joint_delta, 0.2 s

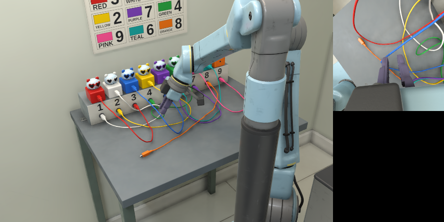R joints 44 15 46 114 10 53 -97, 497 55 102, 20 46 -86, 93 -38 1, 18. Torso joints 300. Base. Camera -337 468 666, 76 -39 -52, -48 -88 -5

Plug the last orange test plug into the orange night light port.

R483512539529495508434500 B500500500
